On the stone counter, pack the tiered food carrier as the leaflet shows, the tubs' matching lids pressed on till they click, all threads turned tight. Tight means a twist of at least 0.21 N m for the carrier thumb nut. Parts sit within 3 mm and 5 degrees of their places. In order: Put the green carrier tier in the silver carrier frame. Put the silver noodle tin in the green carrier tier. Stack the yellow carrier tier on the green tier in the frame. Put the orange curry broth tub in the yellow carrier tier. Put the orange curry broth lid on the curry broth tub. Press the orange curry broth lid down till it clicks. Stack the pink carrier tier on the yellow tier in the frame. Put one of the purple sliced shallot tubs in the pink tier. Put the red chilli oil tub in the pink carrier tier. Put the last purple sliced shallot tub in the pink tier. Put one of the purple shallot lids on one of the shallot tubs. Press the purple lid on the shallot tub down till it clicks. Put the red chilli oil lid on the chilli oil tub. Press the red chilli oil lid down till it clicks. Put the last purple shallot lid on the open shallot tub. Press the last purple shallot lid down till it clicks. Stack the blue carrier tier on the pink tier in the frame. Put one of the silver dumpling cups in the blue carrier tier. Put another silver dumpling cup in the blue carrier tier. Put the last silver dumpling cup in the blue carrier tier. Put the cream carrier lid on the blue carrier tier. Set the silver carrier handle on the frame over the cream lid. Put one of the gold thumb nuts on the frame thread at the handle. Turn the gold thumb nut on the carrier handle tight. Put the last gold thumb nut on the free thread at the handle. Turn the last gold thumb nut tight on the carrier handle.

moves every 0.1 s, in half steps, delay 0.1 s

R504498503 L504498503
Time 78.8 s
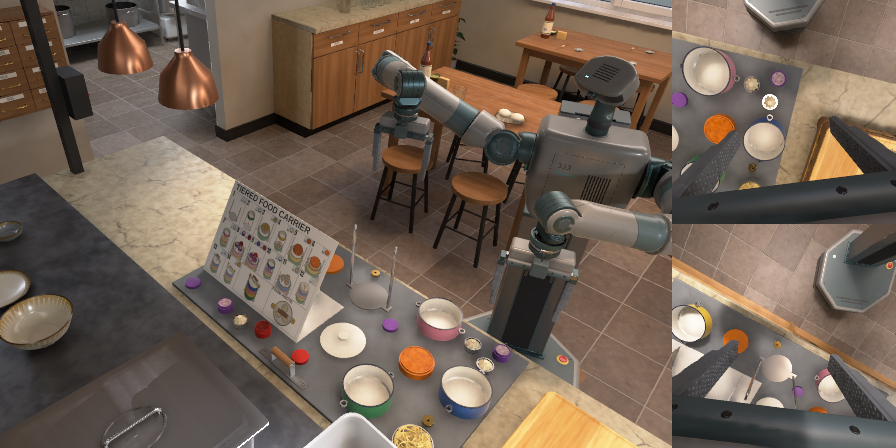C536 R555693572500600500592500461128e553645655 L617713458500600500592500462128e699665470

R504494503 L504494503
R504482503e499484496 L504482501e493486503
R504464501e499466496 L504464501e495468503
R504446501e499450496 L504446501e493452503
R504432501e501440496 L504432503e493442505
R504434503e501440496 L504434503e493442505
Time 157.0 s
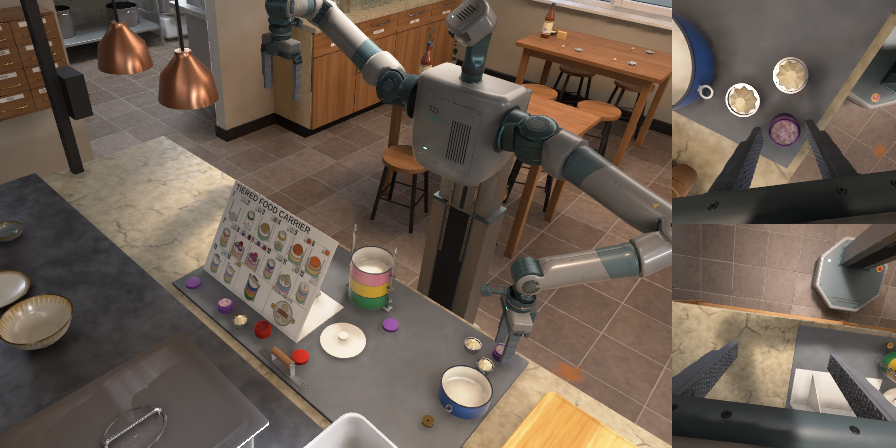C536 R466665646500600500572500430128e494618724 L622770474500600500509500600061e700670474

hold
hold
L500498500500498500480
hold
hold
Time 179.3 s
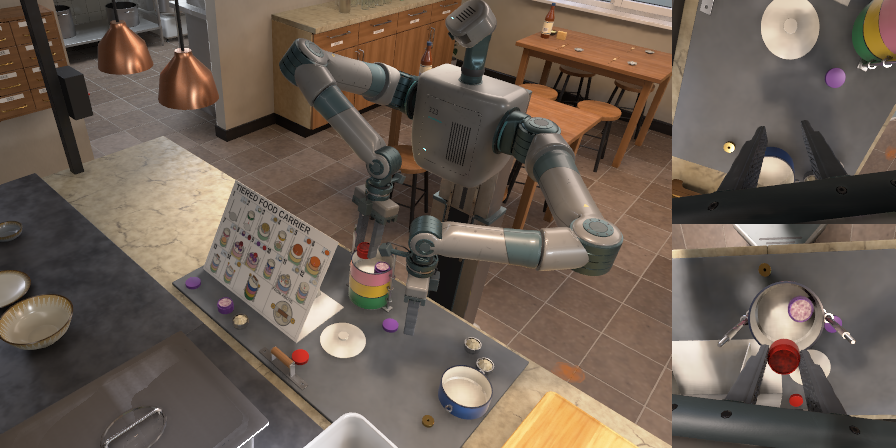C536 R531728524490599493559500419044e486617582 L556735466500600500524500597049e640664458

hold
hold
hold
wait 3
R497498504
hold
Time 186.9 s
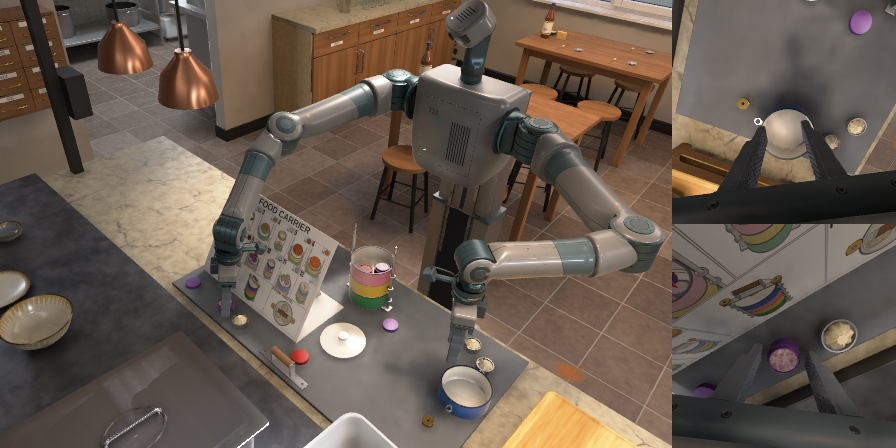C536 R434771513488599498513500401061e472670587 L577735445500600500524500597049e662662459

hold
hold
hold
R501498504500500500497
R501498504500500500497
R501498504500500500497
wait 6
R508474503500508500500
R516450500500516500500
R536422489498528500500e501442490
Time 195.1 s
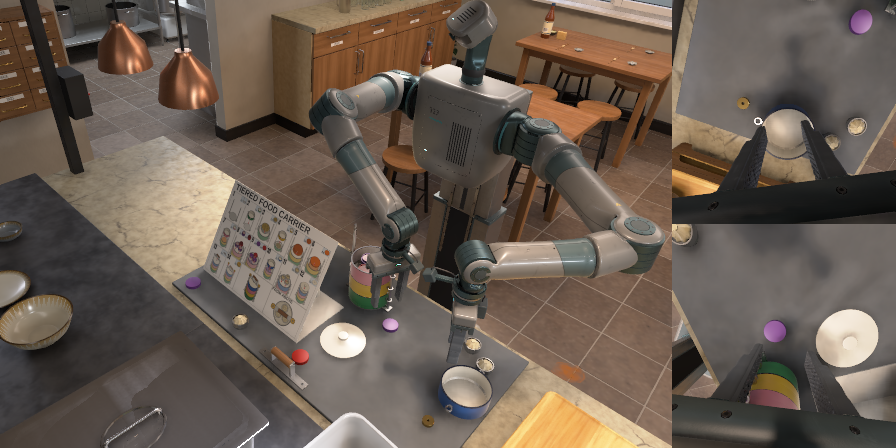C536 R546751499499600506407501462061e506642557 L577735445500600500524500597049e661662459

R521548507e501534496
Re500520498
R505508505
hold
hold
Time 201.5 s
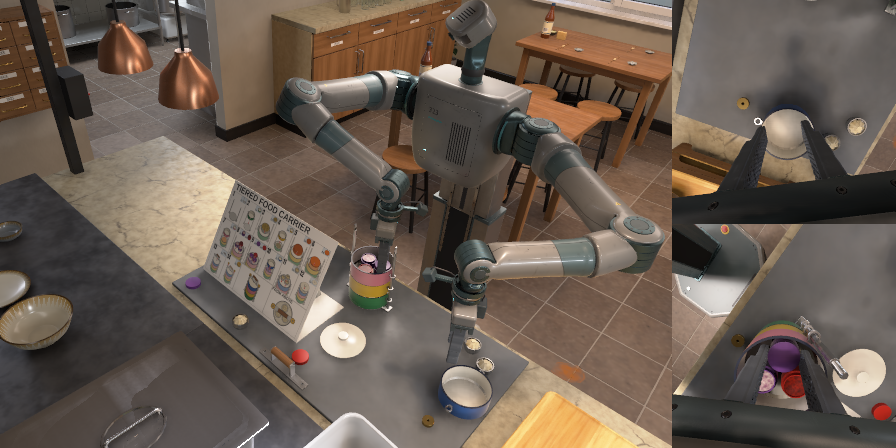C536 R545743528500600500476500403045e483640575 L577735445500600500524500597049e661662459

hold
hold
hold
hold
R499484504e499486504
R499474504
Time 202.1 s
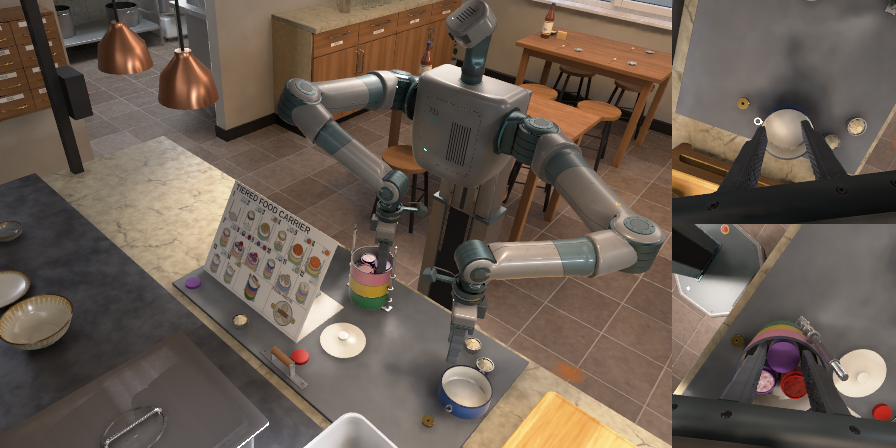C536 R545743527500600500476500403050e484640575 L577735445500600500524500597049e661662459

R499472504
R501478504
hold
hold
R500496502
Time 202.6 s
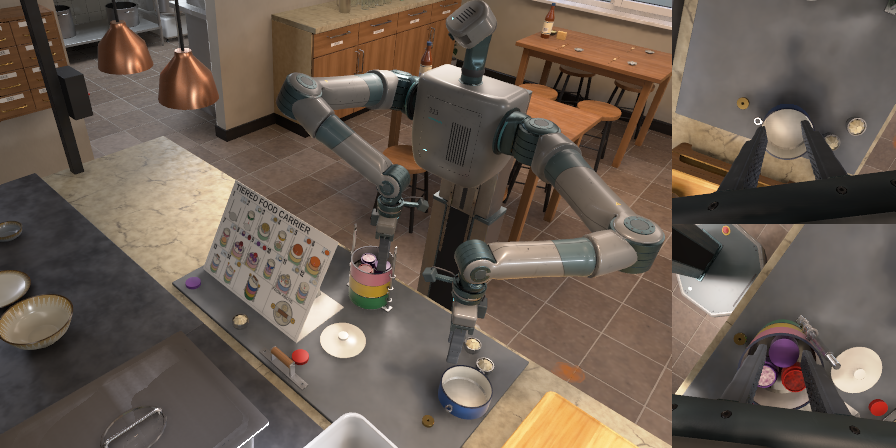C536 R545739528500600500476500403050e484637575 L577735445500600500524500597049e661662459

R500498502500500500464
hold
hold
hold
hold
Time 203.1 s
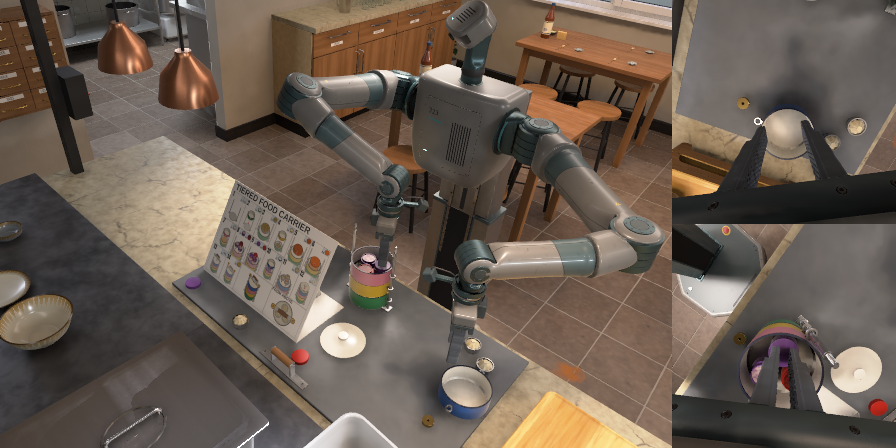C536 R545739527500600500476500403014e484637575 L577735445500600500524500597049e661662459

R501504504
R501510504
R501518504
R500524502
R500528502
R499534504
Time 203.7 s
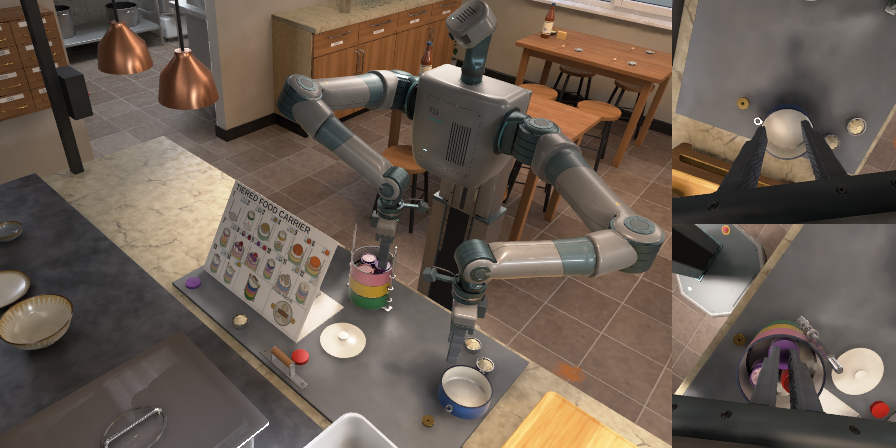C536 R545741528500600500476500403014e484638575 L577735445500600500524500597049e661662459

R499534504
hold
hold
hold
hold
hold
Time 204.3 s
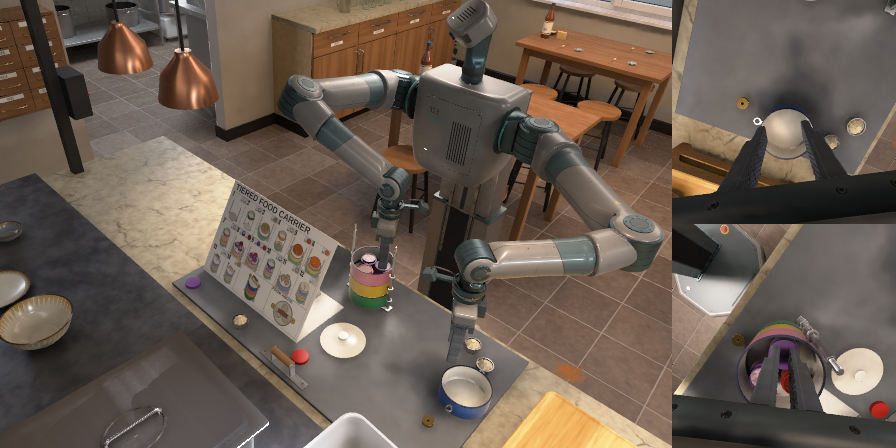C536 R545741527500600500476500403014e484639575 L578735445500600500524500597049e661663459

R497506504
R497478504
R497444504
R495408505e496438524
R484380510
R468372513
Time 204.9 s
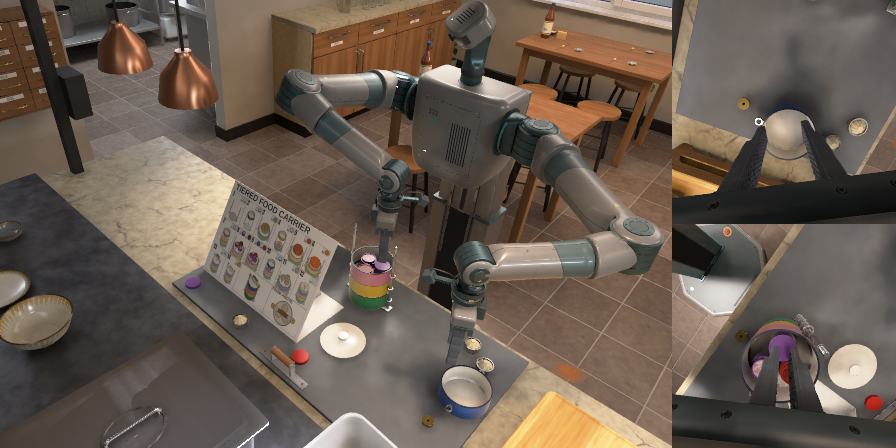C536 R544733527500600500477500403014e483634577 L577735445500600500524500597049e661663459

R443378514
R421388514500502500500 L493500505500498500500
R400404517 L466508511500490500500
R388418520e455470586 L434514520500478502500
R377434522e453484586 L400522532499468504500
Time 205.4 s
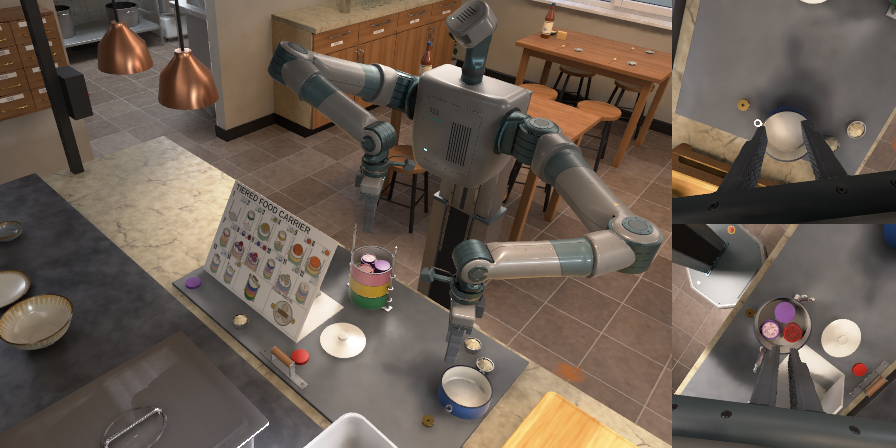C536 R530709530500600500476500403014e477621590 L575736446500600500522500598049e660663459

R369448521e455494582 L379526540501462506500
R365462520e458506577 L368530545501458506500
R364474518e461514569 L362532546499456506504
R368484517e467518560 L362532544499456506500
R370492515 L362532544499456506506
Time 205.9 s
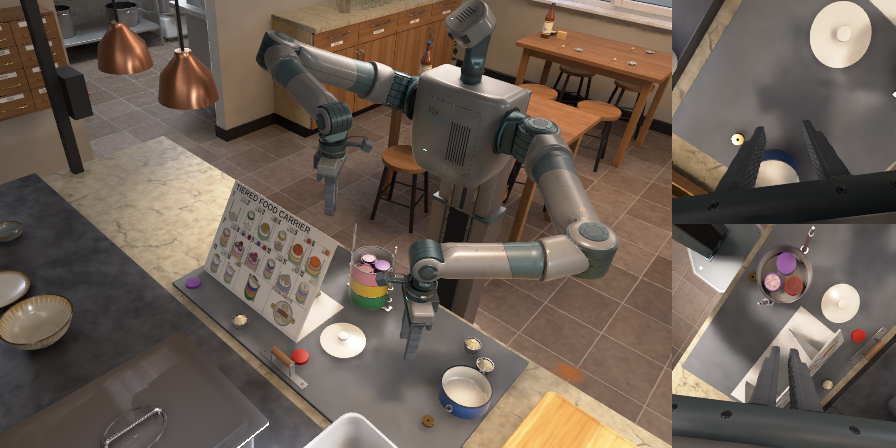C536 R503700533500600500476500403014e468620608 L550742453497600500494500600053e639666458

R375500512 L364532544499456508500
R379508510 L364534544497456508500
R386516507 L364536542497456506500
R392522504 L364538542497456506500
R395532498 L364538542497456506500
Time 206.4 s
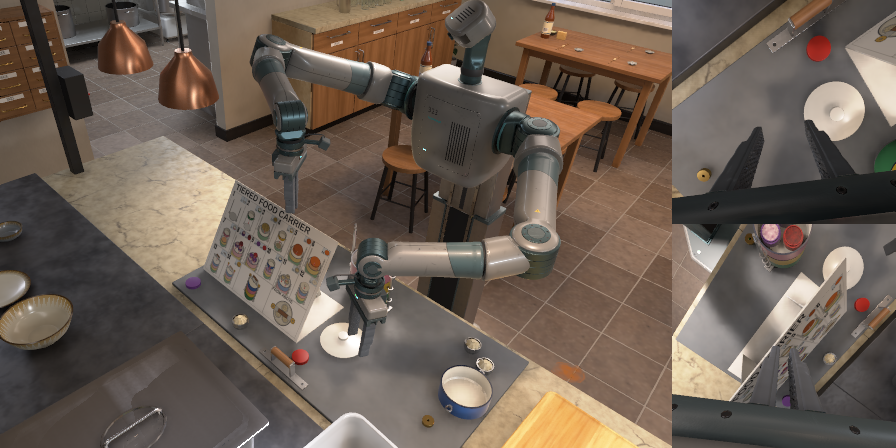C536 R478701535500600500476500403014e462625618 L521749462494600498463500593059e613672463

R398544491 L366540541495456507503
R408558482e493546479 L375540540495458507500
R425568477e497548465 L388540534495462505500
R451564474e501540464 L415536526495470505500
R473552478 L443532518495478503500
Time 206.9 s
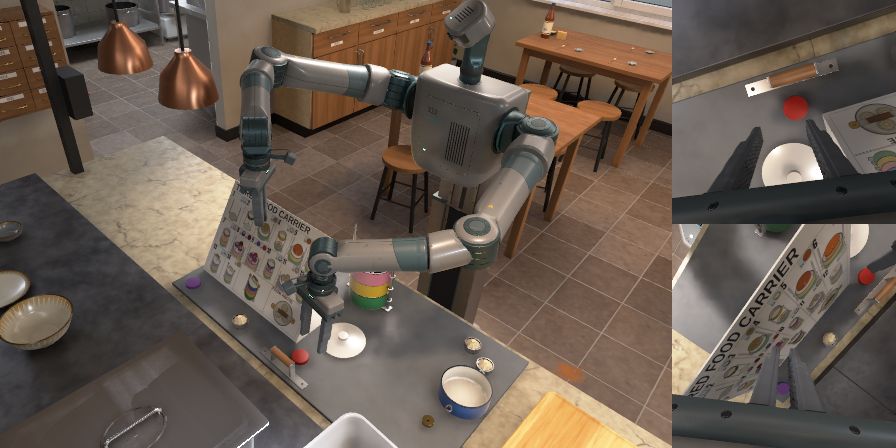C536 R458712532501600500476500403014e460633617 L495758470492599494437500578062e587678476

R492530483 L470520510497486504500
R501512490
hold
hold
hold
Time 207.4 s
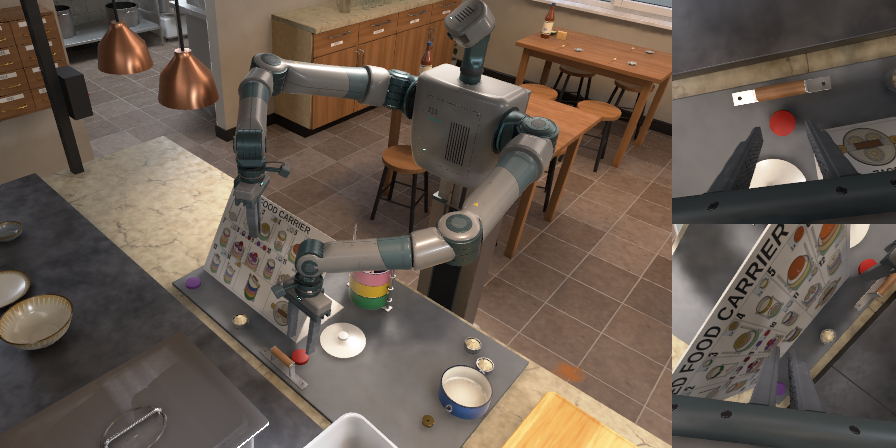C536 R456717529500600500476500403014e460637614 L489761471491599492431500572062e579680483

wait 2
R504498501 L504498499
R506498499 L506498499
hold
L504498499
hold
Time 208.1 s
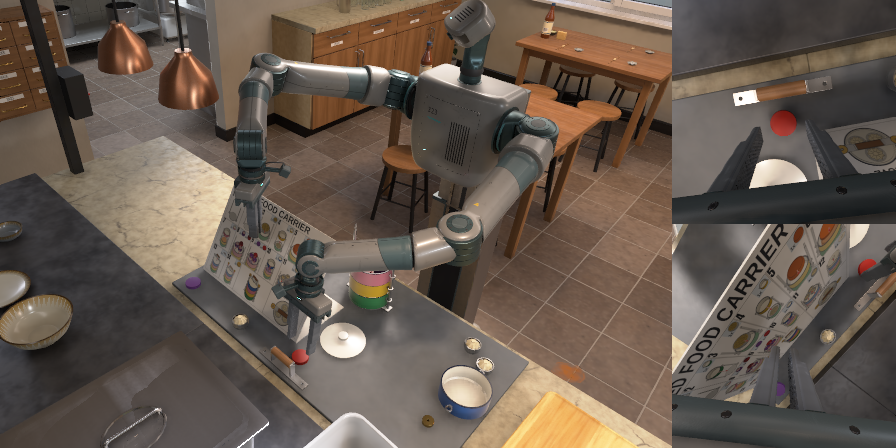C536 R456718529500600500476500403014e460637613 L489761471491599492431500572062e580680482

hold
hold
L504518501
L504538501500502500500
L502552498
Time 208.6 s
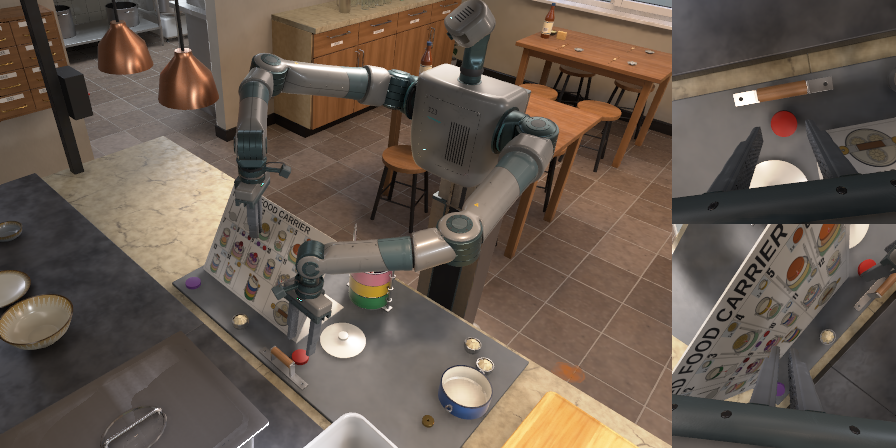C536 R456718529500600500476500403014e460637613 L489763471491599492431500572062e580681483

L500552498
L500542498
L500532500
L502518500
L502508500
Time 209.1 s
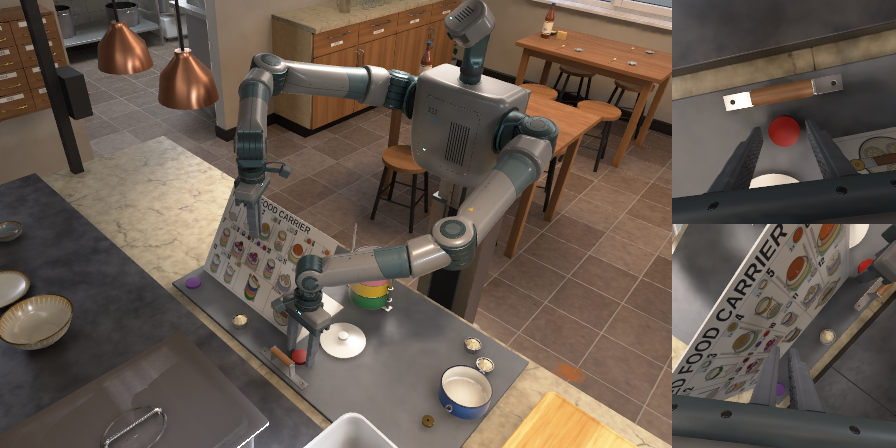C536 R456718529500600500476500403014e460637613 L489773470491599492432500573062e578686486

hold
hold
hold
L504498501500500500479
hold
hold
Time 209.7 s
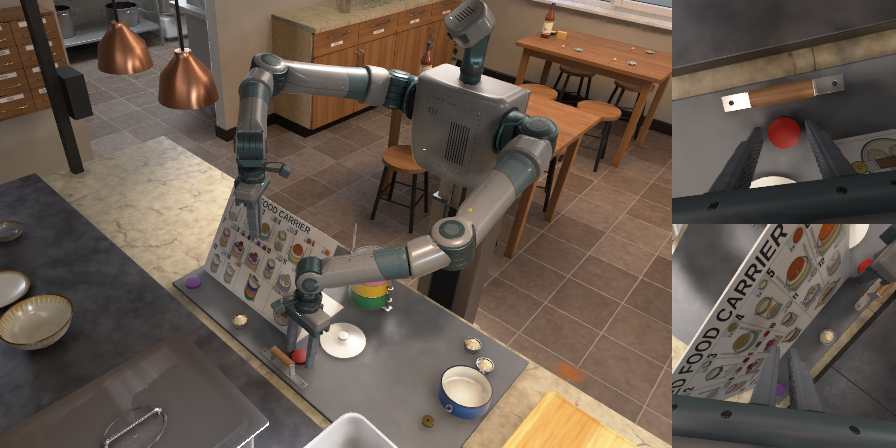C536 R456718529500600500476500403014e460637613 L489773470491599492432500573047e578687486

hold
hold
L502496502500500500497
hold
hold
hold
L504498501
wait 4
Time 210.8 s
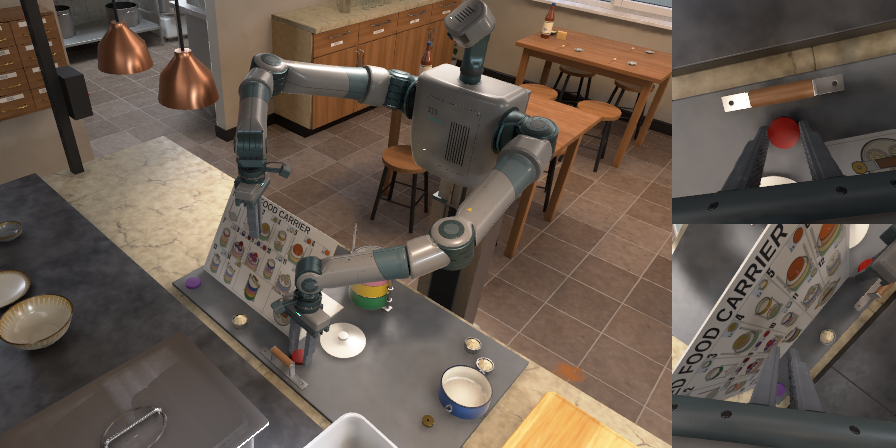C536 R456718529500600500476500403014e460637613 L489773470491599492432500573044e578687486

L508478499
L515456494
L528428488
L541412486500502500500
L554396492500504500500
L564386502500506500500
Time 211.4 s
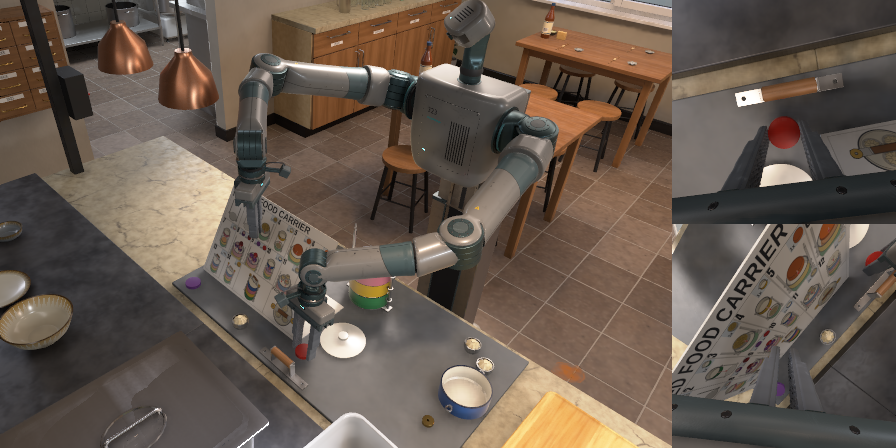C536 R456718529500600500476500403014e460637613 L492764468491599492432500573044e582682481

L572386519500506500500
L578392536e568440452
L580402559502504498500
L580414575502506498500
L577430591
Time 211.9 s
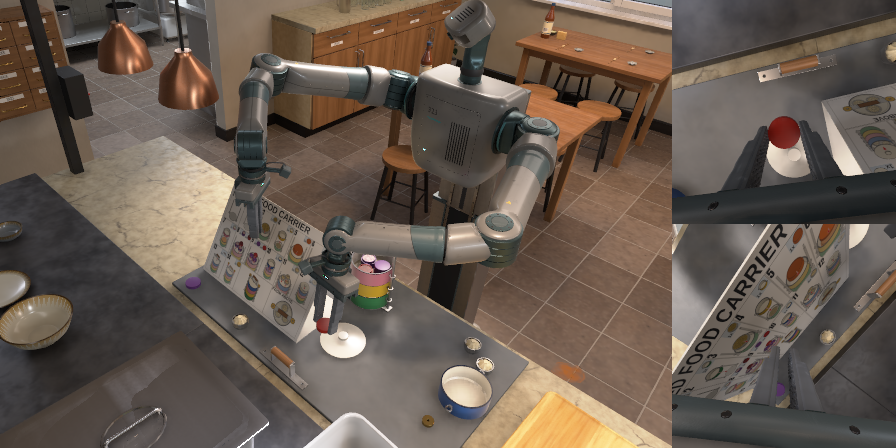C536 R456718528500600500476500403014e460637613 L505742472490599491434500575044e597669469

L572444598502506498500
L567456603
L563466607500504498500
L559476606500504498500
L553484607
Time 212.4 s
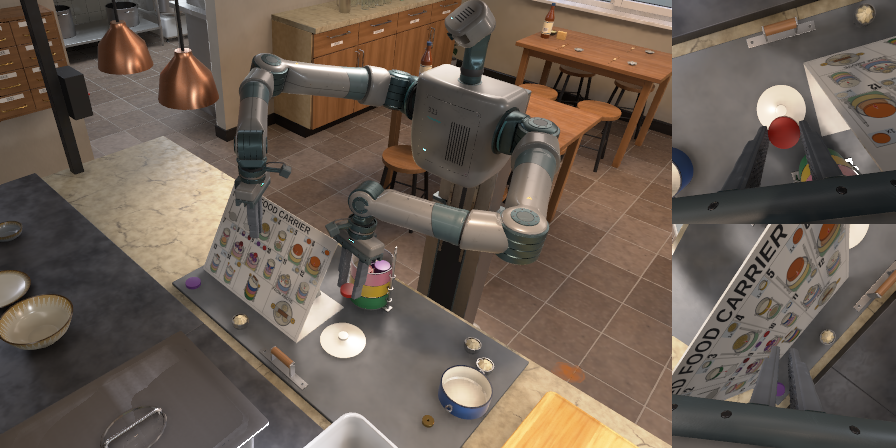C536 R456718528500600500476500403014e460637613 L520731491490599492437500578044e606664465

L552492611502504498500e483496508
L551500617502506498500
L550506615
L545514606502504498500
L534518584
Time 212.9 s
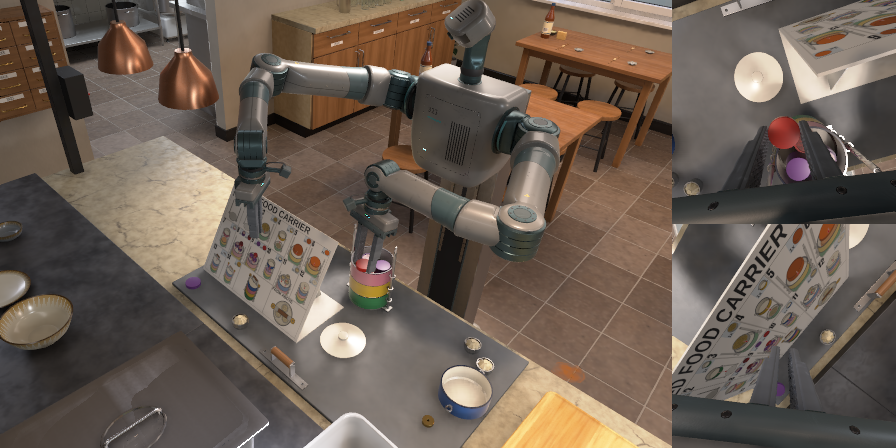C536 R456718528500600500476500403014e460637613 L530729514490599492440500580044e603663466

L523520560502502498500
L513516532
L508508515
hold
hold
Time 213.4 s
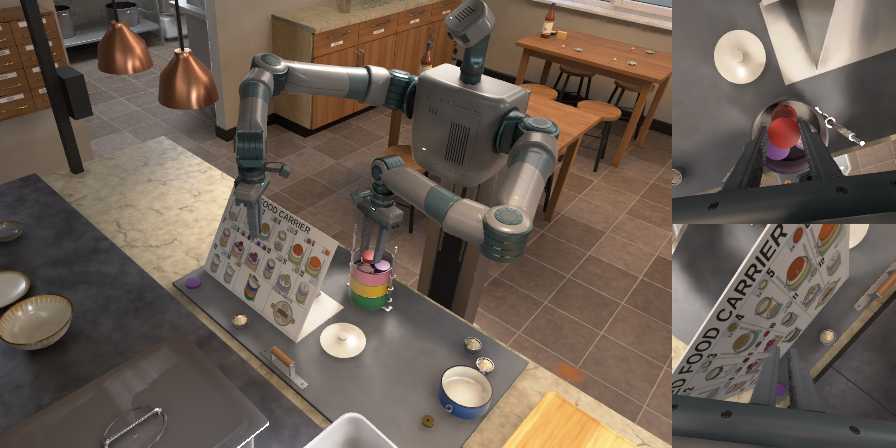C536 R456718528500600500476500403014e460637613 L535733526491599493440500580044e599666468

hold
hold
hold
L500498502
hold
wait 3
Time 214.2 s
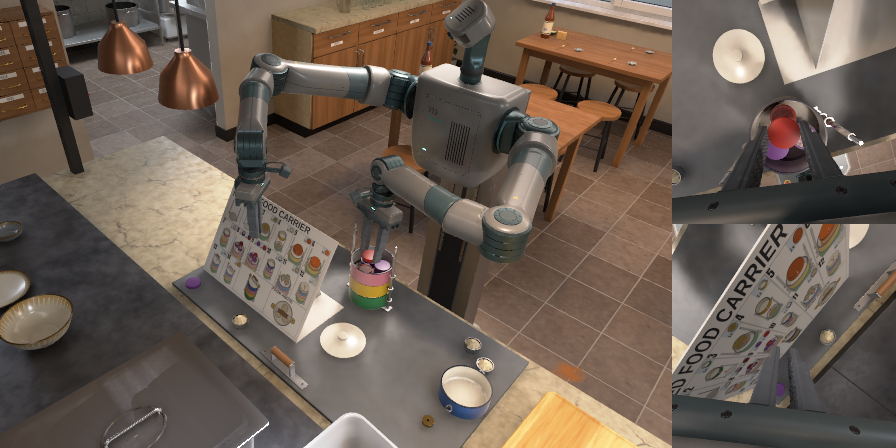C536 R456718528500600500476500403014e460637613 L534733526491599493441500580044e598666469

L495506495
L489514490498502502500
L486524488
L489530490
L495534493
L498536498
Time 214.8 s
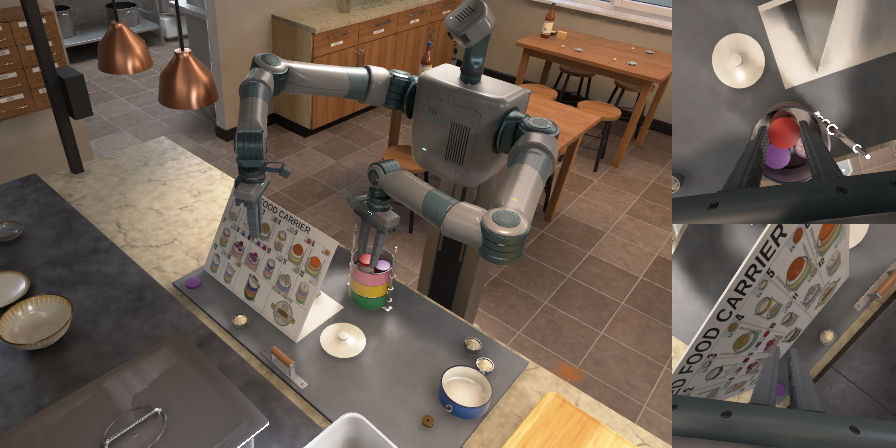C536 R456718528500600500476500403014e460637613 L532736524490599493441500581044e598668469

L500534500
L502528500
L502518502
L502508500500500500505
hold
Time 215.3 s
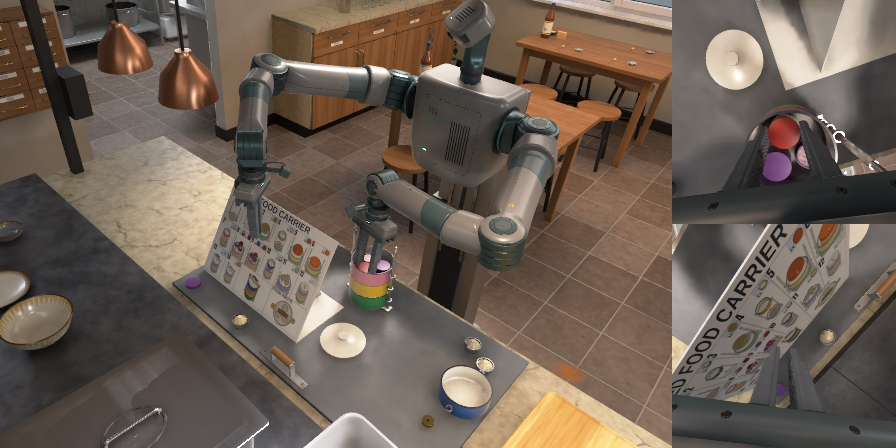C536 R456718528500600500476500403014e460637613 L532743524490599493441500581044e598672469

hold
hold
hold
hold
L504484503
L502474502502500498500
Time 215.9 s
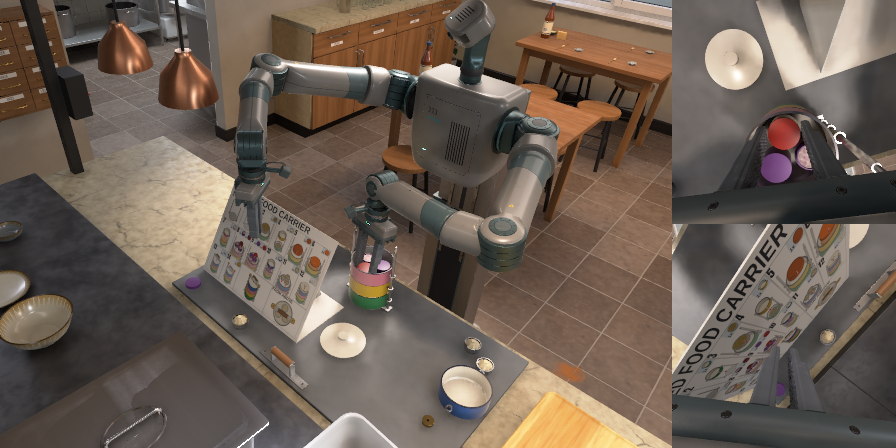C536 R456718528500600500476500403014e460637613 L532743524490599493441500581049e598673469

L502474500508500489500
L502482500513500480500e490486502
L502490500513500482500e489492504
Le491490503
hold
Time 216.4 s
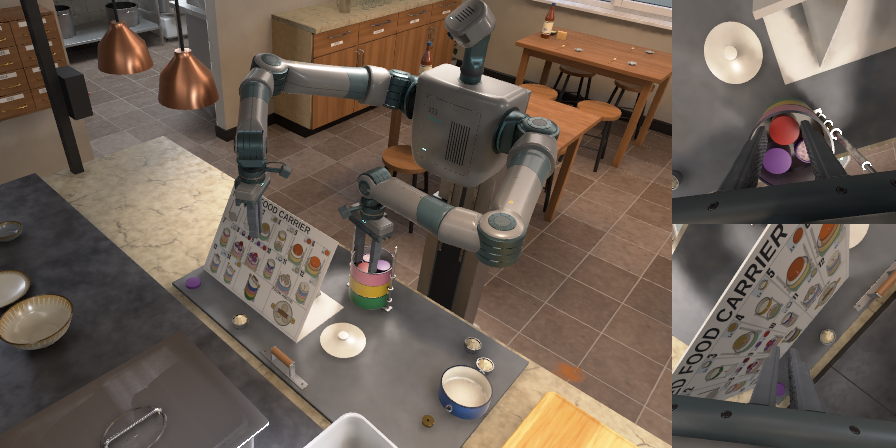C536 R456718528500600500476500403014e460637613 L532739524499600499441500581049e597670470

hold
L504496503
L504498503500500500465
hold
hold
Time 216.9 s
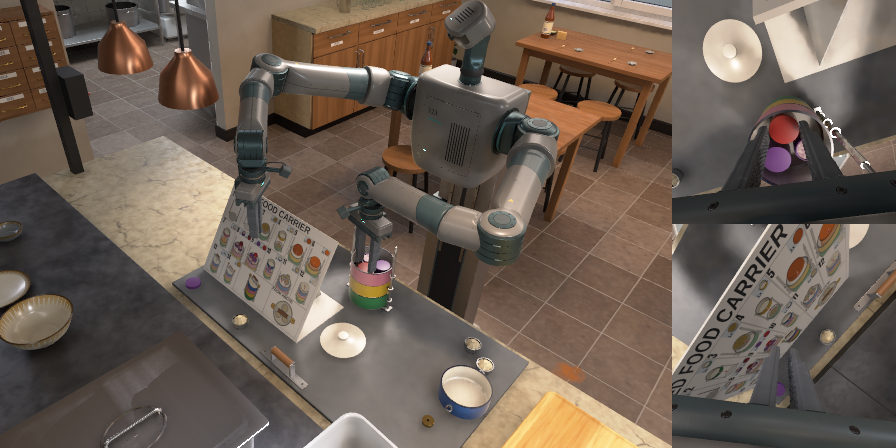C536 R456718529500600500476500403014e460637613 L532739524500600500441500581028e597669470

hold
hold
L502504500
L502510500
L502520500
L502524500
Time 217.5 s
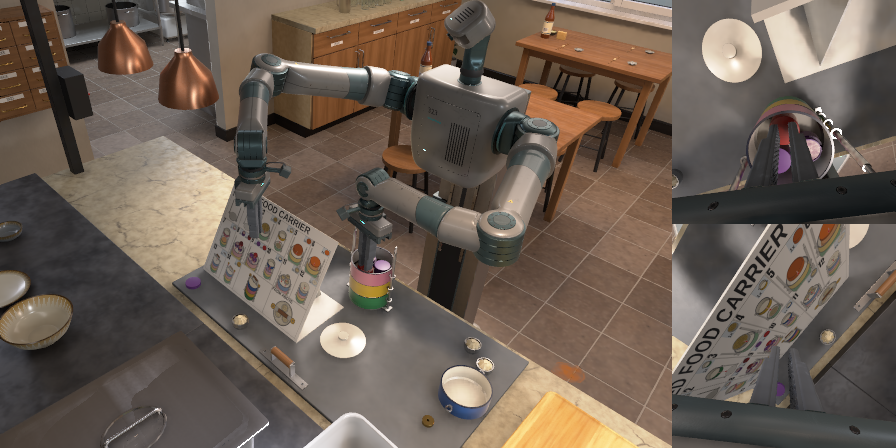C536 R456718529500600500476500403014e460637613 L532740524500600500441500581014e597669470

L502526502
L502534502
L502534500
L502534500
hold
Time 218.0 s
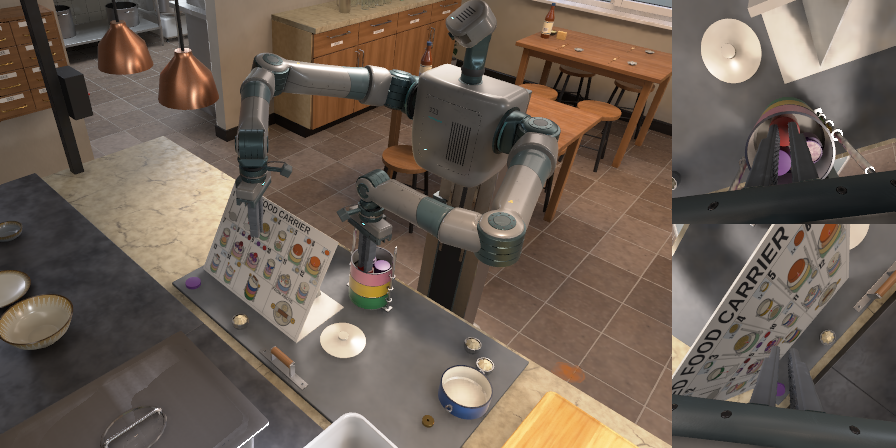C536 R457717529500600500476500403014e460637613 L532741524499600499441500581014e597671470

hold
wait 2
Re507478493
Re514458488
Re520442485
Re525440482 L504532501
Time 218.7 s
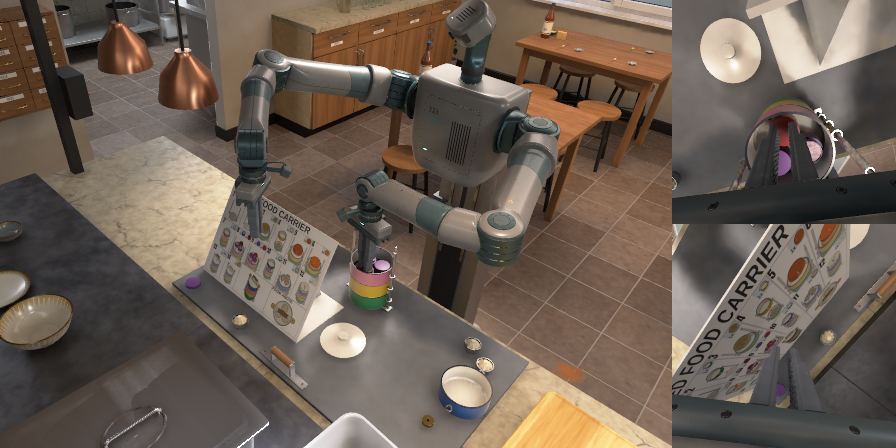C536 R457718529500600500476500403014e461635612 L531741524500600499441500581014e597671470

Re527440480
Re530442476
Re532444474
Re534448473
Re528460476
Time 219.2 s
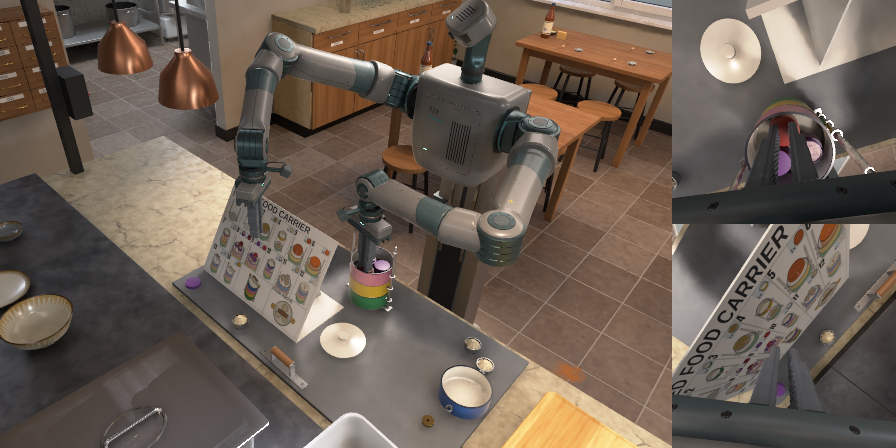C536 R457718529500600500476500403014e466622609 L531741524500600499441500581014e596671470

hold
hold
hold
hold
L504508501
L504482501
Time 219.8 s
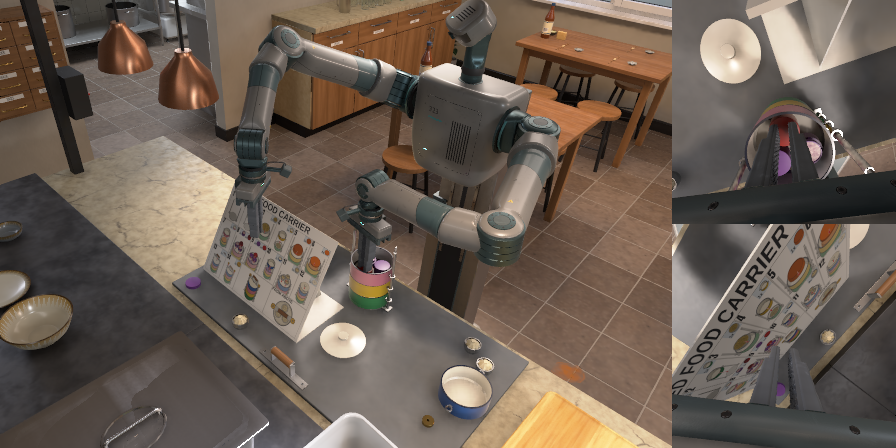C536 R456717529500600500476500403014e470617606 L531741524500600499441500581014e597671470

L506454499
L509428491
L527418470
R501498504 L549430445
R481516507500496502500e484536502 L565450419
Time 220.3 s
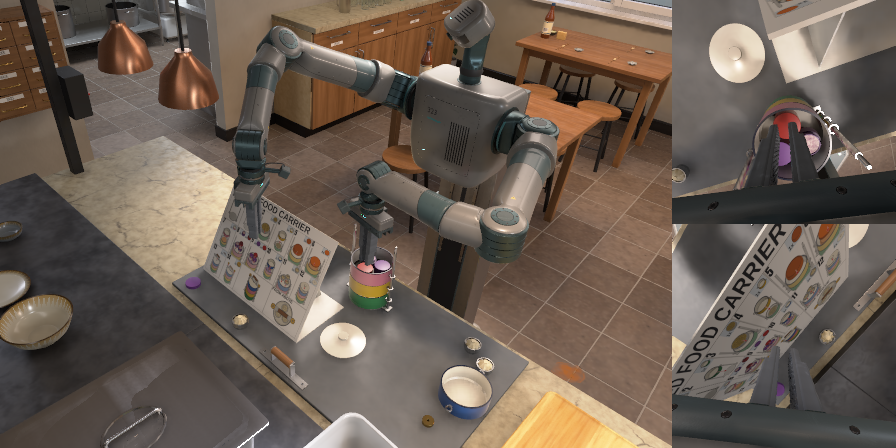C536 R456718528500600500476500403014e470616606 L532733522500600500441500581014e598665469

R456536510500490502500e468566509 L577468402
R431558514501484504500e453604517 L583482395
R412570519501482506512e455610516 L583490395
R404578522501480506500e462614512 L584496397
R399580525501480508530e471606504 L588500400
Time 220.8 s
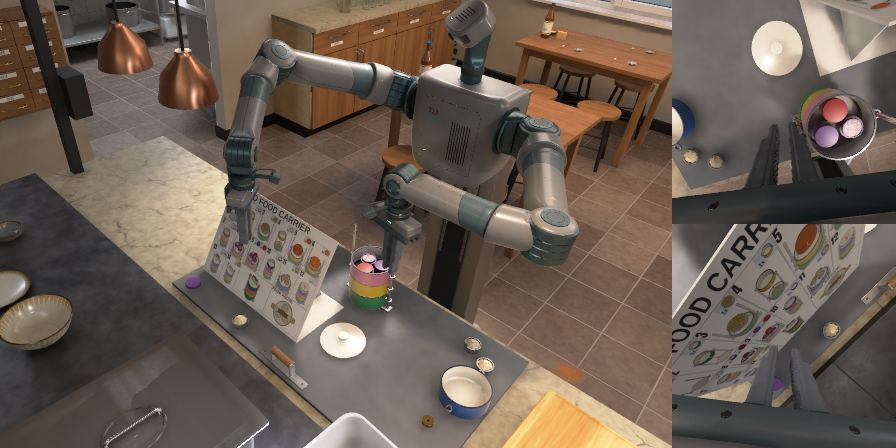C536 R447725530498600500483500401026e464629609 L547726503500600500441500581014e621661461

R397584525501478508500 L591506403
R395588525501478508506 L593512403
R393592524499478508500 L597520407
R393594522499478510500 L598524414
R400592521499478510500 L595530431
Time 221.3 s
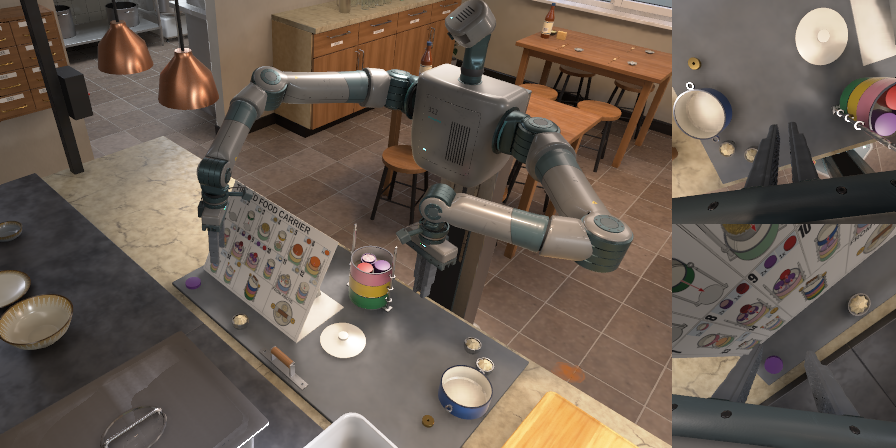C536 R425743535494600501498500400061e459648610 L565727482500600500441500581014e647662458

R412586519499480510500 L590534451
R433572514499482508500 L572534476
R456554510499488506500 L552528494
R477532505499492504500 L530518504
hold
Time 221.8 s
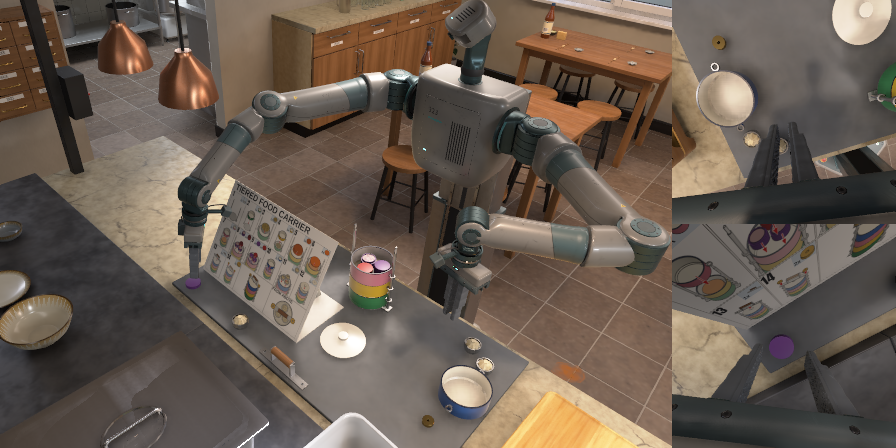C536 R408760538489599499511500401061e461664606 L582734472500600500441500581014e667665460

hold
hold
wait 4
R501498504 L499498504
hold
hold
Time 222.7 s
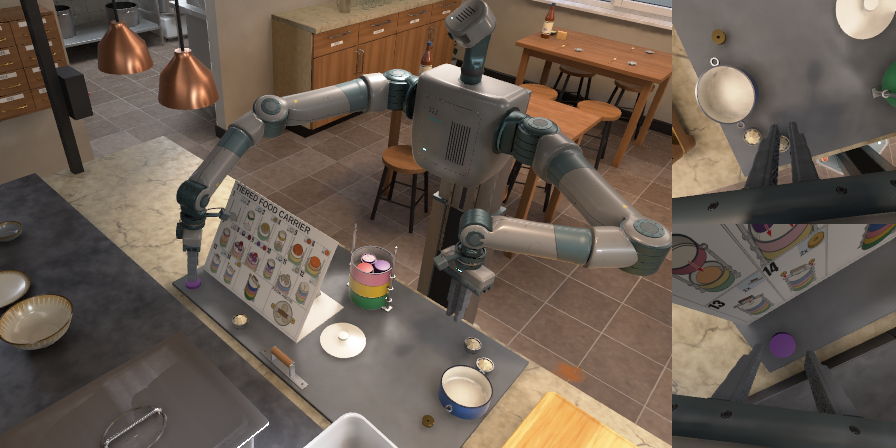C536 R407762538488599499513500401061e461665605 L584735473500600500441500581014e668665460

hold
hold
R499518504
R497538506
R497554506
R496552501
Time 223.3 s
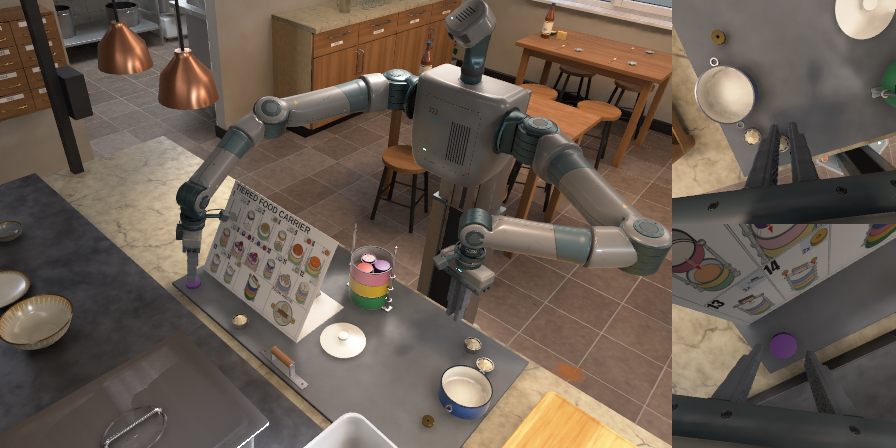C536 R406764538488599499513500401061e461667605 L584735473500600500441500581014e668665460

R498544502
R497532504
R501520504
hold
hold
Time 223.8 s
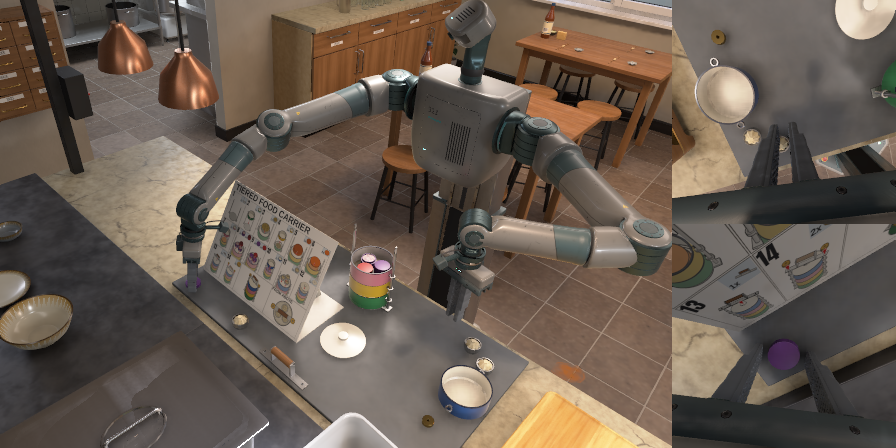C536 R405773538488599499513500401061e464675601 L584735473500600500441500581014e668665460

hold
R502498502498500500481
hold
hold
hold
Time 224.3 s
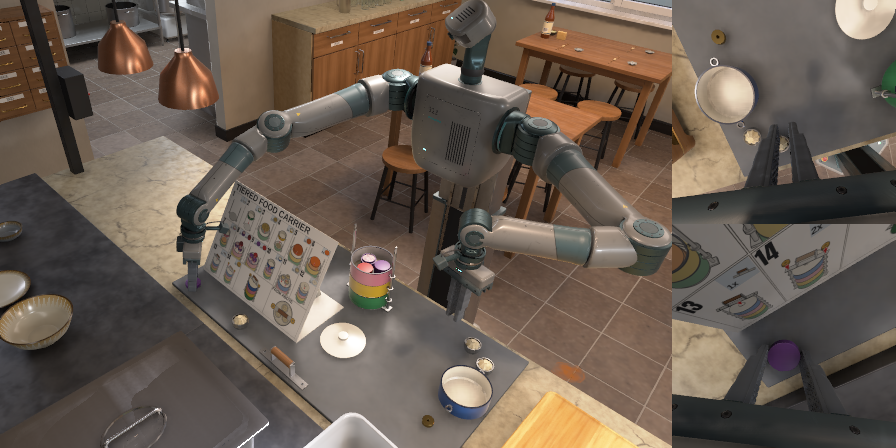C536 R405774538488599498513500401044e464675601 L584735473500600500441500581014e668665460

hold
R503496505500500502496
hold
hold
hold
hold
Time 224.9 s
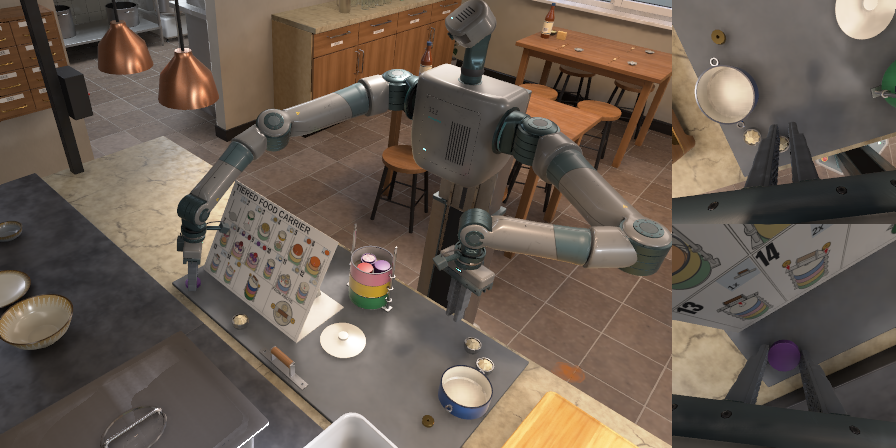C536 R405774538488599498513500401044e464675602 L584735473500600500441500581014e668665460

R508474501500506500500
R516446500500510500500
R535416497500518500500
R557400494500524498500e483408520 Le494500499
R578392492500530498500
